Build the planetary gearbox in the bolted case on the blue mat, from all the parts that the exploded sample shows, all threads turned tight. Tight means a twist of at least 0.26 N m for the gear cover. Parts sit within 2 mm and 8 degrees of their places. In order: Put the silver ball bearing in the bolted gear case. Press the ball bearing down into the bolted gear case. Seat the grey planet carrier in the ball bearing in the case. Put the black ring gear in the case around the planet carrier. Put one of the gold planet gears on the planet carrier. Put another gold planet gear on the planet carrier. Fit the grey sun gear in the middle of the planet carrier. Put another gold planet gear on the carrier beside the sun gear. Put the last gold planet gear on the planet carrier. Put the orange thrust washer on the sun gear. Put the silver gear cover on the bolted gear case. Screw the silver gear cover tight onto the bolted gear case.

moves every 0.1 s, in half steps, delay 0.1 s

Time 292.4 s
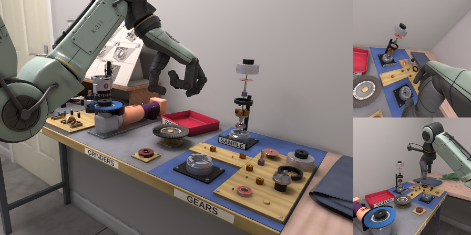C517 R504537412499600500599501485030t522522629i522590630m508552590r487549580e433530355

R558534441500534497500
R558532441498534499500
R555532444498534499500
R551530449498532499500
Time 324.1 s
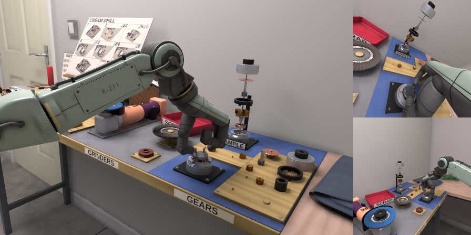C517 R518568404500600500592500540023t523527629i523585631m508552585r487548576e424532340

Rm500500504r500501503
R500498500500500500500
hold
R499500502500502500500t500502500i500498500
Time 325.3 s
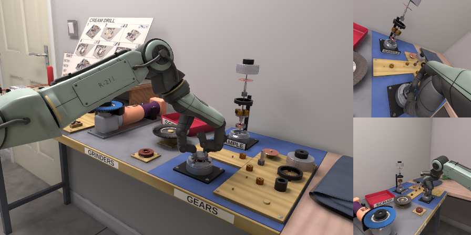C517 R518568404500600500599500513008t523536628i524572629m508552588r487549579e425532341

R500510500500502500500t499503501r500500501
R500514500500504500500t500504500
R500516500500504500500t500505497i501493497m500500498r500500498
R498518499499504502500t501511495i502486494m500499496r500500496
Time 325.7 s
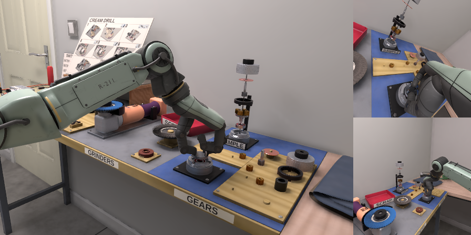C517 R518570404500600500599500511006t522539628i524574630m508552590r487549580e425532341

R498520499499504502500t502515493i503483492
R500520500500504500500t502510495i502489495m500500496r500500496
R500518500t501505499i500499500m500500496r500500497
R502516501500502500500t500502501i499504502m500500496r500500497
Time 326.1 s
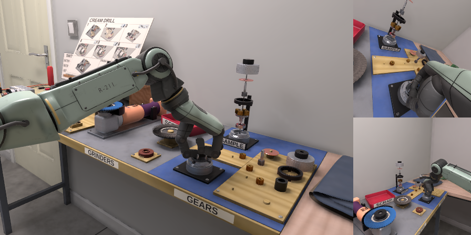C517 R518573404500600500600500508000t523546624i526562625m508552585r487549575e424532341

R502518501500508500500t500500502i499506503m500500496r500501497
R502520501499510502500t500498503i498507504m500500496r500501497
R503522503497494503500t500496504i498507505m500500496r500501497
R503524503496480502500i498508505m500501498
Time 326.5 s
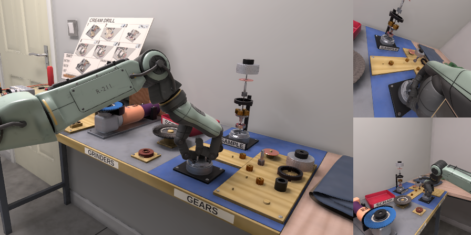C517 R517574404501600501600499505000t522547624i526563625m508552580r487550571e424532341

R502526501497490500500t500495504m500501500
R502526501497506503500i498508505m500501502r500500502
Rm500500504r500500503
Rt500494505i498508506m500500505r500499504
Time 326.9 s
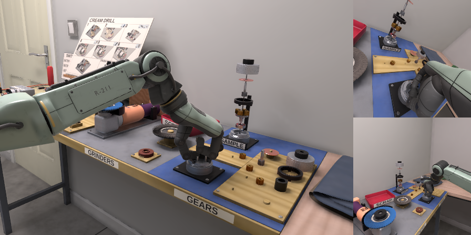C517 R518574404501600501600499508000t522546624i526564625m508553580r487550571e424532340

Rr500499504
Ri498509506m500500503
R502524501m500500502r500500502
R502510501t499490507i497514508m500500503r500500502
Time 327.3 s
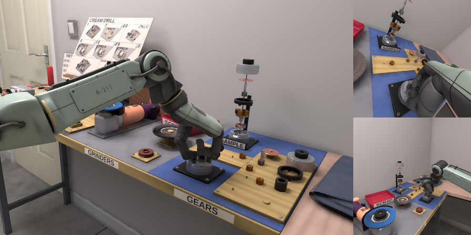C517 R518574404501600501600499508000t522546624i526564625m508552584r487549575e424532341

R500494503t496481510i496520508r500500503
R500486503t496477510i495526510m499500503r500500504
R500484500t497482506i496522507m499500503
R498480499t498484504i497516505
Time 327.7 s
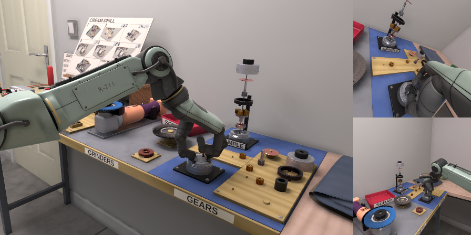C517 R518571404500600500600500508023t519528634i522586635m508552588r487549579e425532341

R501474498t500491501
R513468500t501497501i500500499
R528466497t501501500i500497499
R555474493t502502499
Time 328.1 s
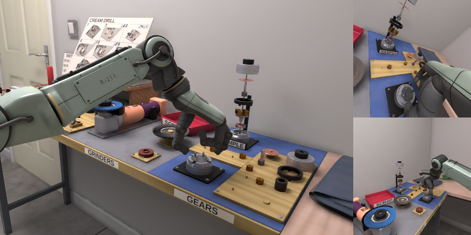C517 R520565404500600500600500508039t519517636i520596637m507552589r487549580e428532344

R578486489i500498500
R591494489
R593498487
R593500487
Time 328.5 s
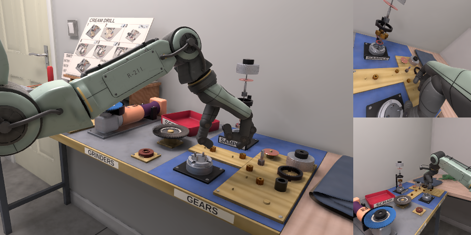C517 R537562401499600500600501508036t520519635i520594637m507552589r487549580e441529350

R593500487
R593500487
R593500487
R586502490
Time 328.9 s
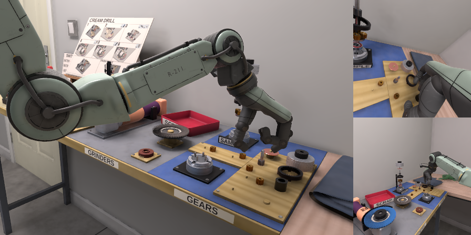C517 R558562398499600500600501508036t520519635i520594637m507552589r487549580e456523354

R576502489
R555506493
R534508496
R514506499
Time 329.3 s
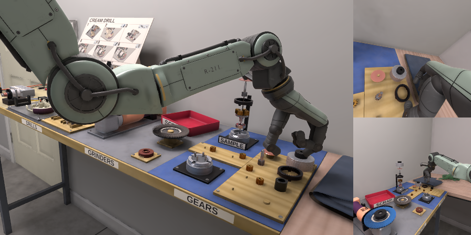C517 R572563396499600500600501508036t520519635i520594637m507552589r487549580e466518356

R503502500
hold
hold
hold
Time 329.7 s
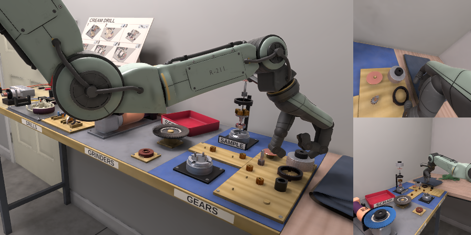C517 R574563396500600500600500508036t520519635i520594637m507552589r487549580e466518356

R498518509
R496536515
R496550512
R498554506
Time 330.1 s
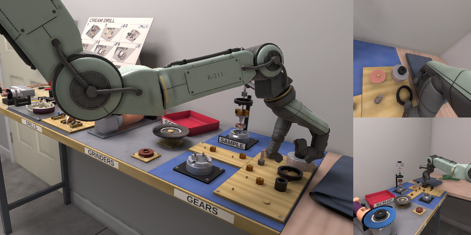C517 R573570398500600499600500508036t520519635i520594637m507552589r487549580e465519356

R499544502
R500526500
R498512499
Rt500500501
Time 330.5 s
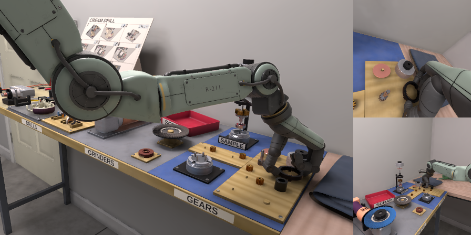C517 R573577399500600500600500508036t520518635i520594637m507552589r487549580e465519356

hold
hold
Rt501502497i501498497
Rt502505493i502495493
Rt501505495i500499500
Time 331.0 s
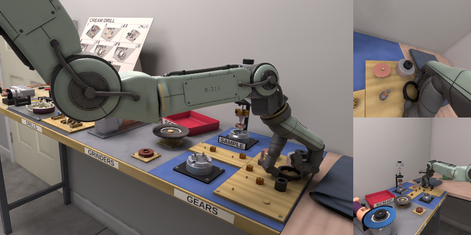C517 R573577398500600500600500508034t521520633i521593634m507552589r487549580e465519356

R502498501t499503502i500497502m500500499r500500499
Rt498505503i500492502m501500496r500500496
Rt499508502i501487498
Rt500510499m500500496r500500496
